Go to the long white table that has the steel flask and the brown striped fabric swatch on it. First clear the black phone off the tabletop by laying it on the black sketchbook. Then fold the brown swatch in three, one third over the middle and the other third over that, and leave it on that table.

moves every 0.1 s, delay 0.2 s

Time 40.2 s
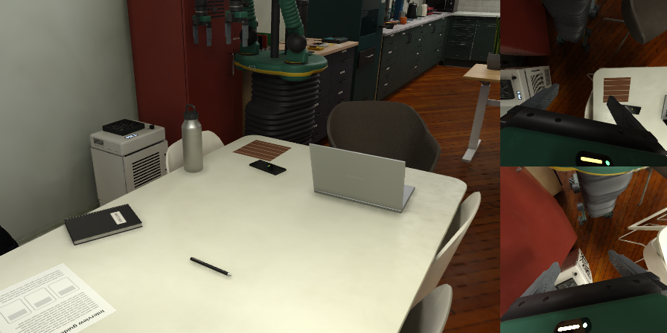C524 R428592884499600500567500426110e486509935 L479580792500600500567500426110e536515846

B547501504
B554501504
B560501504
B562501504
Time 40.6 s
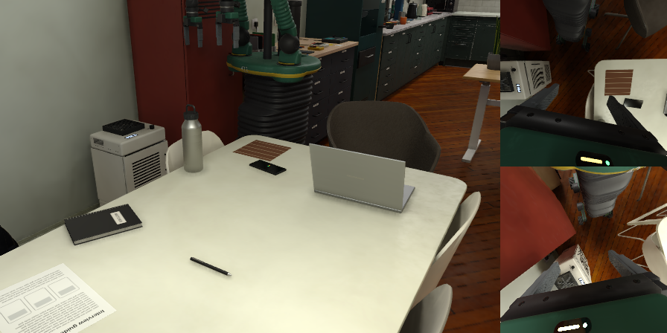C524 R411593866500600500568500427110e471509920 L463581775500600500568500426110e522516832

B562501505
B559502505
B554502504
B547501503
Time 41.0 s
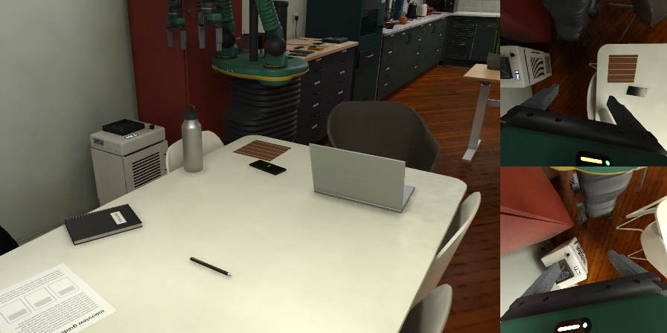C524 R394593848500600500569500427110e451509900 L447581757501600500569500427110e503516813

B538500503
B527500502
B514500501
hold
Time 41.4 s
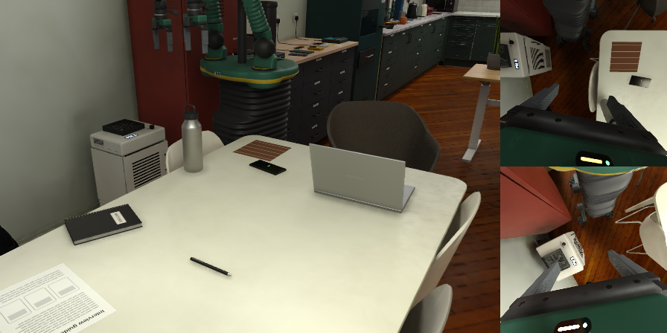C524 R382593834500600501569500428110e439509888 L436581744501600501569500428110e492515801

hold
hold
hold
hold
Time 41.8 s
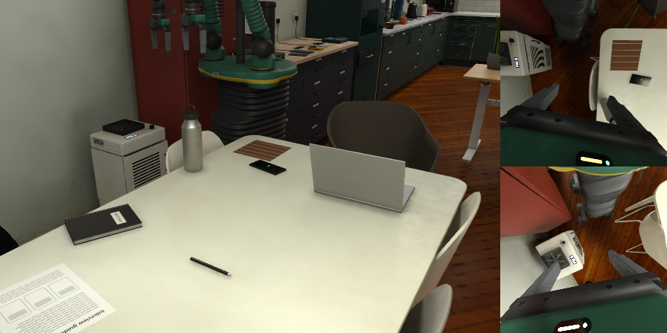C524 R382593835500600500569500428110e438509887 L436580745500600500569500428110e491515800

hold
hold
hold
hold
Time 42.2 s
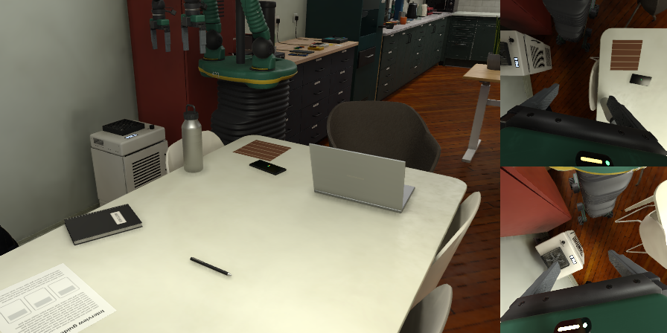C524 R382593834500600500569500428110e438509887 L436581744500600500569500428110e491516800

hold
L508508493499496500500
L517519486497491500500
L525527480496486500500
